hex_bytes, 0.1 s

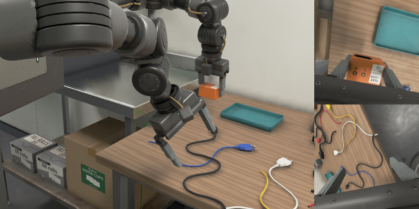R 97 395 748, 49 86 17, -67 49 -55, 110. L 210 432 1234, 10 99 14, 79 1 -62, 70. Base. Camera 547, 1 37 93, 100 -3 0

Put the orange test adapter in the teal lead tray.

7F47F28078027F97F500E80C7DD7FF8008007F674F8008007FB
